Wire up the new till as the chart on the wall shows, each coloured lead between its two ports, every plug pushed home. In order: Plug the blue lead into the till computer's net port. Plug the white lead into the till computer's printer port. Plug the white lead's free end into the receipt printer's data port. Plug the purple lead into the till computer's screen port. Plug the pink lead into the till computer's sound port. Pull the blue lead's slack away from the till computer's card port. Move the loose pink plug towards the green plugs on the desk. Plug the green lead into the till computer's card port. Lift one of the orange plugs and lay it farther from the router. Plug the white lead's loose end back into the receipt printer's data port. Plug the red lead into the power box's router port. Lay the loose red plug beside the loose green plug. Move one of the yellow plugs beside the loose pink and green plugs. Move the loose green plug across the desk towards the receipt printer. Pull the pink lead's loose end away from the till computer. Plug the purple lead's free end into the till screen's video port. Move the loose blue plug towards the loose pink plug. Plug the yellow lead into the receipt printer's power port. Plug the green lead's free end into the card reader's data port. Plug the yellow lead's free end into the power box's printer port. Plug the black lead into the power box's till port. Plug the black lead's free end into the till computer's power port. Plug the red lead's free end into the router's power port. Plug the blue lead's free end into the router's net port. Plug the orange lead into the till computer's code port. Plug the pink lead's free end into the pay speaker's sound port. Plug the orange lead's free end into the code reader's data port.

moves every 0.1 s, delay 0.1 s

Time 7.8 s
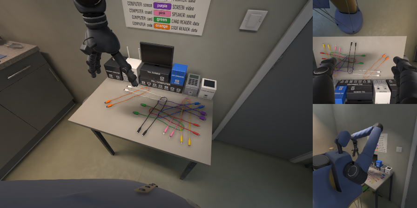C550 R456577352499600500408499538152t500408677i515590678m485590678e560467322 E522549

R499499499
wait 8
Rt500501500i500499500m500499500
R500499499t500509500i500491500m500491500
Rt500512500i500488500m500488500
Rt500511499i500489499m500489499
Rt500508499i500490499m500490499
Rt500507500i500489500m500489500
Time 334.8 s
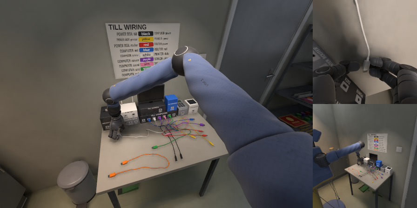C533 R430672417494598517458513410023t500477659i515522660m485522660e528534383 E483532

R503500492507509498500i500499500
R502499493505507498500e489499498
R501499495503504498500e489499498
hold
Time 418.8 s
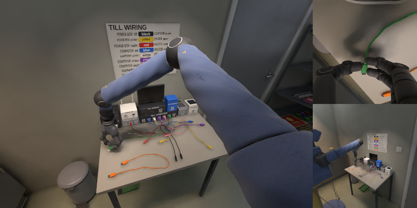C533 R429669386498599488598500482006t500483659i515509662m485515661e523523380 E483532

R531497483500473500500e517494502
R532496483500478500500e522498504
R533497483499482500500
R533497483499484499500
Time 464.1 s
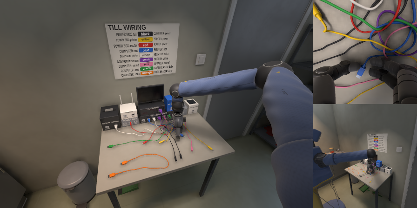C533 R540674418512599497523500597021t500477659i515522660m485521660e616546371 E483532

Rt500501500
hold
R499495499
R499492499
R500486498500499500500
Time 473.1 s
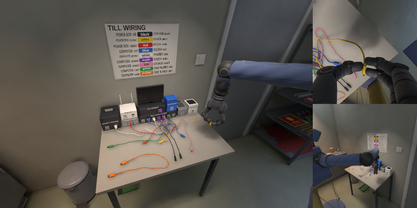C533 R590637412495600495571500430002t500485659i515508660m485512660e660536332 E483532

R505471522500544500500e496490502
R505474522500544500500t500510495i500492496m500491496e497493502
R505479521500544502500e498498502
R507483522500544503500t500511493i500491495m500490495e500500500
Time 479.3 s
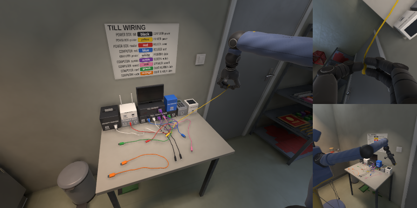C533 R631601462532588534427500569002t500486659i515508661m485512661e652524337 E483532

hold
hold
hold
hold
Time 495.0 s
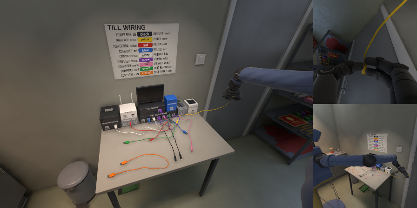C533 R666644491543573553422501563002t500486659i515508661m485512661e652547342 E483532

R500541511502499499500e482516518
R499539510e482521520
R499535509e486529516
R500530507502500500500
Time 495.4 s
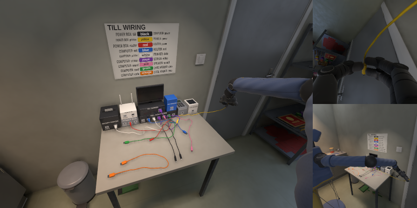C533 R667661496544572554422501562002t500486659i515508661m485512661e646555349 E483532

R500521504
R499511502
R499503500
hold
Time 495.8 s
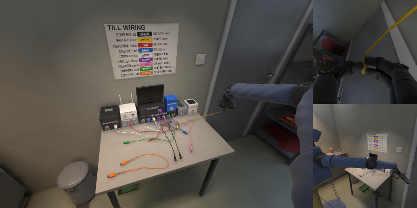C533 R667668498544571555422500562002t500486659i515508661m485512661e644559351 E483532

hold
hold
hold
hold
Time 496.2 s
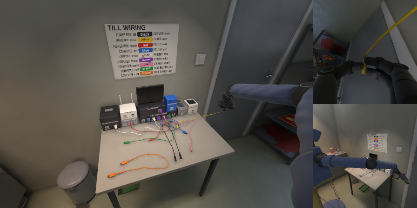C533 R667668498544571555422500562002t500486659i515508661m485512661e644559351 E483532

hold
hold
hold
hold
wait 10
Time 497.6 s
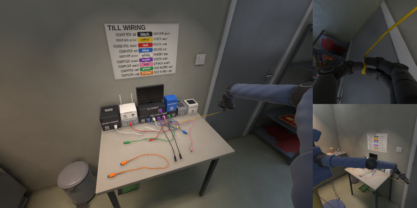C533 R667668498544571555422500562002t500486659i515508661m485512661e645559351 E483532

hold
R501498499
R503498500
R505498501
R505497501
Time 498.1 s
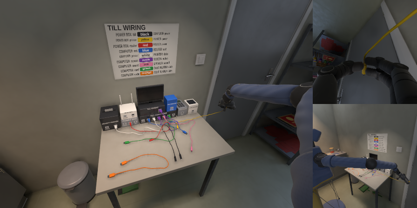C533 R668668498544571555422500562002t500486659i515508661m485512661e644560351 E483532

R505497500
R505498500
R505498501
R505498501
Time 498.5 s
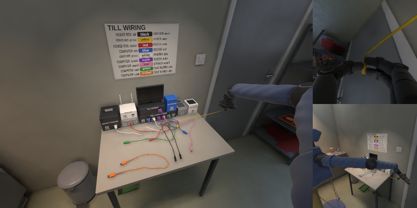C533 R670669499544571555422500562002t500486659i515508661m485512661e644560351 E483532

R505497501
R506497500
R506497501
R506498501
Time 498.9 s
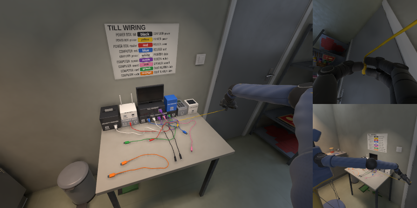C533 R673668500544571555422500562002t500486659i515508661m485512661e644561351 E483532

R505498501
R505498500
R505498500
R506498501
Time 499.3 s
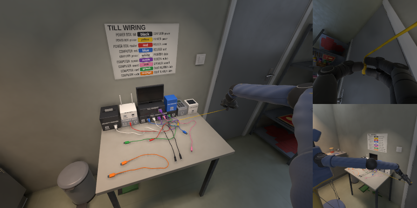C533 R675669501544571555422500562002t500486659i515508661m485512661e643561352 E483532

R506498501
R506498501
R506498500
R506498500
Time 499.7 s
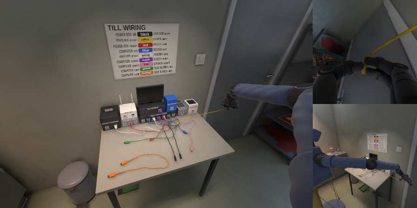C533 R677668502544571555422500562002t500486659i515508661m485512661e643562352 E483532

R499497498
R497498498
hold
hold
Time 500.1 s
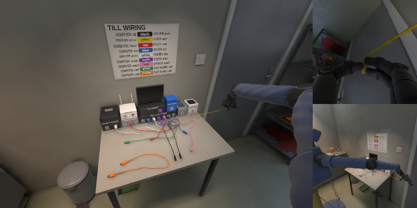C533 R677668502544571555422500562002t500486659i515508661m485512661e643562352 E483532

hold
hold
hold
hold
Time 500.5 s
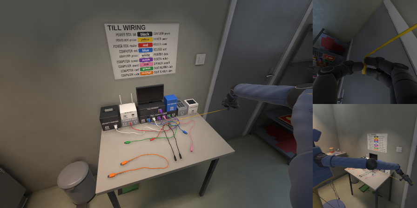C533 R677668502544571555422500562002t500486659i515508661m485512661e643562352 E483532

hold
hold
hold
hold
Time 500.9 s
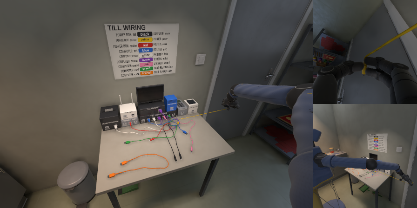C533 R677668502544571555422500562002t500486659i515508661m485512661e643562352 E483532

R497492497
R494483495500499500500
R489468492499498500500
R486456490499498500500
R481445488499497501500e512478490
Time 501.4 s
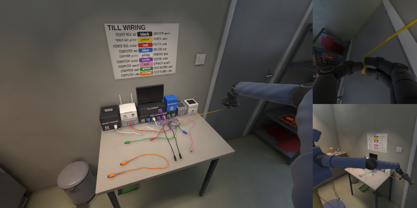C533 R674660499543571556421500561002t500486659i515508661m485512661e648556347 E483532

R480441487498497501500e510476488
R479439487498497501500e508477490
R479439487498497501500
R478438487498497501500
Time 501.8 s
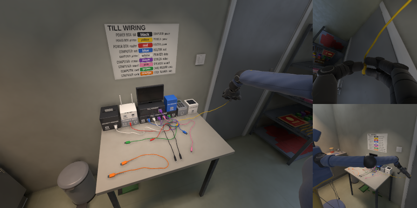C533 R666637495539572556418500557002t500486659i515508661m485512661e654546340 E483532

R477438486498497501500
R474441486498497500500
R471441485498496500500e500481496
R469443485498495501500e499480497
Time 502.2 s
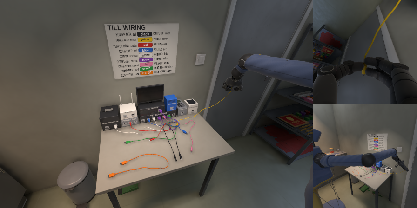C533 R656612490536574557415500553002t500486659i515508661m485512661e657539335 E483532

R469444484497495501500e497481499
R468444484497495501500e495483501
R468444484497495501500e494481501
R467444484498495501500e493482503
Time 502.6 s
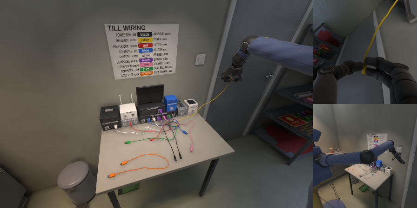C533 R644590484530576558411500547002t500486659i515508661m485512661e657531333 E483532

R466443484498495501500e491479504
R465444484497494500500e490478503
R465445483497494500500e489478504
R463450482498494500500e490480503
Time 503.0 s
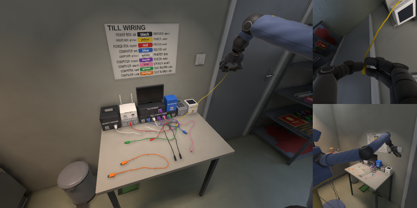C533 R630568478525577558408500539002t500486659i515508661m485512661e654523334 E483532

R459453481498493500500e489477502
R456457479499492500500e490471498
R452458478499492500500e490467494
R451460477499491500500e489467494
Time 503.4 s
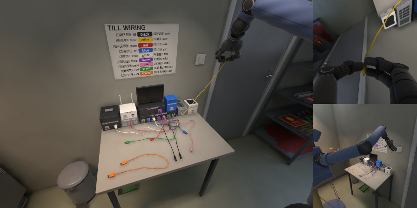C533 R613550470518578560404500529002t500486659i515508661m485512661e651511332 E483532

R451462477499491500500e488469494
R451462477499491500500e487469494
R450463477499491500500e486469494
R448466478500491501500e484462489
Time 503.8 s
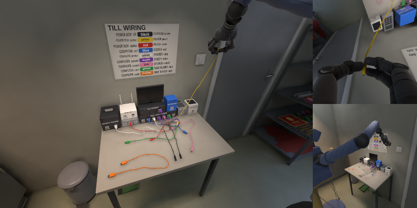C533 R593534462511578561401501517002t500486659i515508661m485512661e645497329 E483532

R447471478500490501500e484461486
R445475478500490500500e485472492
R443481478500490500500e487484500
R442487480501489500500e488490504
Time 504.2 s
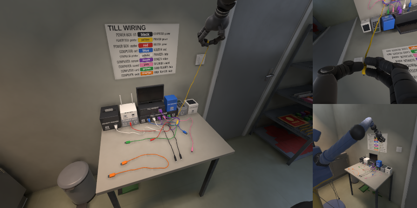C533 R570524454503578563400501503002t500486659i515508661m485512661e639484326 E483532

R441487481501489501500e488490504
R446488481501490501500e487491505
R453489483501491500500e489494505
R468493488500494500500e493498504
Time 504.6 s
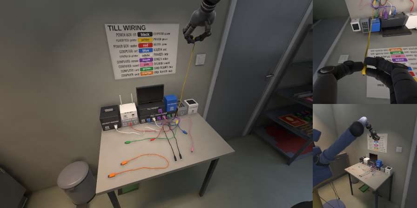C533 R548519447494577564401501489002t500486659i515508661m485512661e633478327 E483532

R481495492500496501500e497500503
R492497496
R497498497
hold
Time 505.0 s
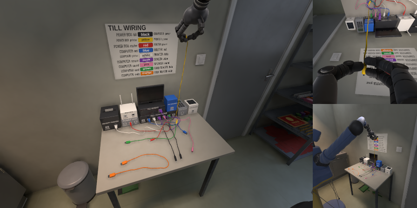C533 R541518445491576564401501485002t500486659i515508661m485512661e632478327 E483532

hold
hold
hold
hold
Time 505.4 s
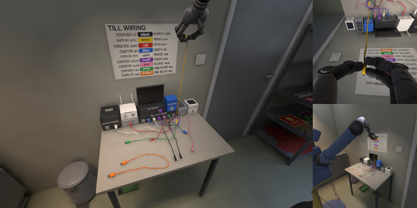C533 R540518445490576564401500485002t500486659i515508661m485512661e632478327 E483532

hold
hold
hold
R498495498
R498493499
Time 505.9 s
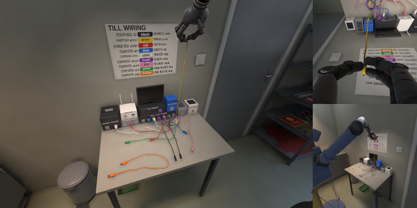C533 R540518445490576564401500485002t500486659i515508661m485512661e632477327 E483532

R498492499
R498492498
R498492498
R497492498
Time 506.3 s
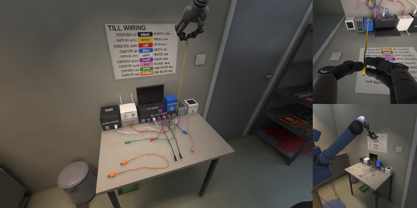C533 R540516445490576564401500485002t500486659i515508661m485512661e631476327 E483532

R497492499
R498492499
R498492499
R498492498
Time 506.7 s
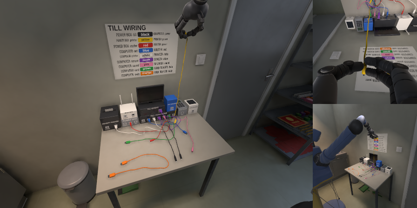C533 R540513445490576564401500485002t500486659i515508661m485512661e629475327 E483532

R498492498
R498492498
R498493498
R498493499
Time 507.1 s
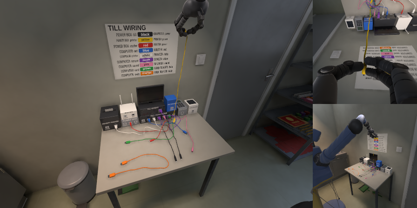C533 R539511445490576564401500484002t500486659i515508661m485512661e628474327 E483532

R498492499
R498492498
R498492498
R498492498
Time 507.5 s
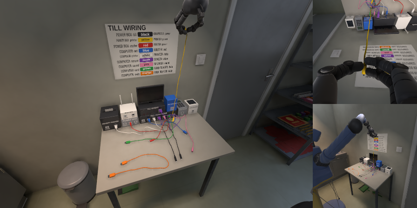C533 R539508446490576564401500484002t500486659i515508661m485512661e627473327 E483532

R498492498
R498492498e498497499
R498492499
R498492499
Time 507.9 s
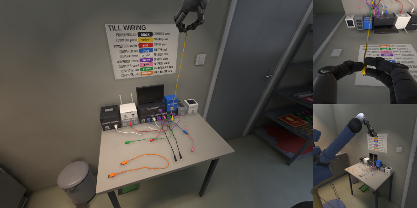C533 R538506446490576564401500484002t500486659i515508661m485512661e626471326 E483532

R498492498
R498492498
R498492498
R498492498
